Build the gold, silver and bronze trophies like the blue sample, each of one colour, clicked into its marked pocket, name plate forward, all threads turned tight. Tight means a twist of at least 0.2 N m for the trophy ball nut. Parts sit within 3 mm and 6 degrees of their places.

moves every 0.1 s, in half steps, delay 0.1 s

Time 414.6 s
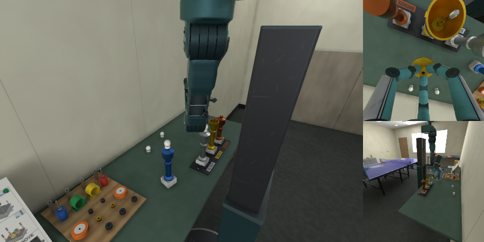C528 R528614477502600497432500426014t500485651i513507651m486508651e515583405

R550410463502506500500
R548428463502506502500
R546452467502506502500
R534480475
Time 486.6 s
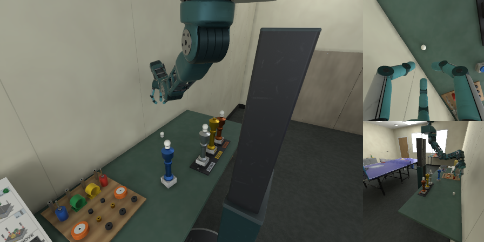C528 R467603512500600500498500400041t500471653i524514652m475515653e491559435

R500554500e502548498
R500558500e502548498
R500550500e502546498
R500544500e500544500
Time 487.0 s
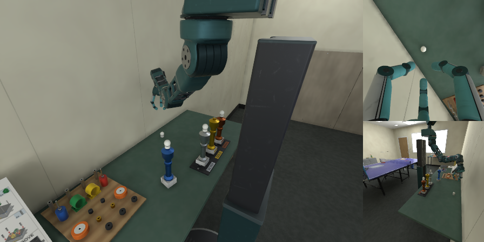C528 R467614512500600500498500400041t500471653i524514652m475515653e491569434

R500542500e500544500
R500542500e500544500
R500542500e500546500
R500542500e500546500
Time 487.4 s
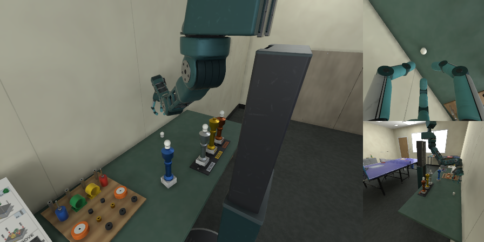C528 R467623512500600500498500400041t500471653i524514652m475515653e491578434

R500546500e500546500
R500546500e500546498
R500544500e500546498
R500544498e500546498
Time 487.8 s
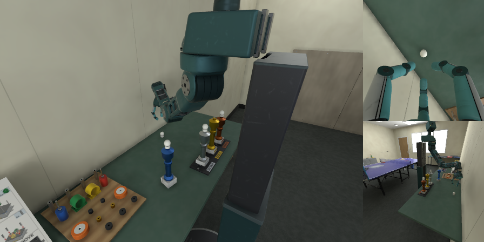C528 R467633512500600500498500400041t500471653i524514652m475515653e491588434

R500542500e500544500
R500538500e500544500
R500528500e500540502
R500516500
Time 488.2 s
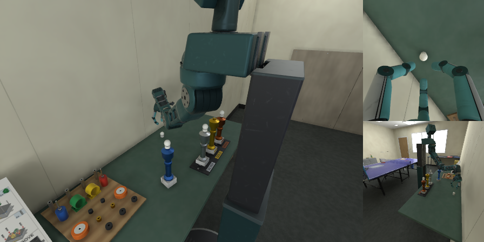C528 R467642512500600500498500400041t500471653i524514652m475515653e491597434

hold
hold
hold
hold
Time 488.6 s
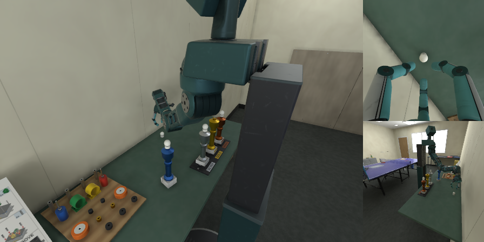C528 R467644512500600500498500400041t500471653i524514652m475515653e491600435

hold
R500522502
R500542502
R500548500
